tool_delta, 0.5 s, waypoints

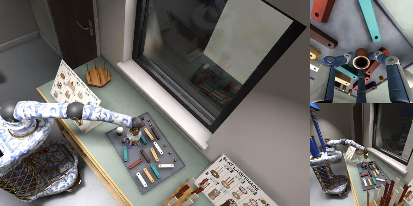R 62 1377 581, 1 100 0, -70 0 72, 38, tips 0 -27 147, 23 14 147, -23 13 147. Base. Camera 1423, 13 83 54, 99 -15 0

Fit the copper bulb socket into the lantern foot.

R500500499500500500481t500515494i482489491m518489491 B500500500
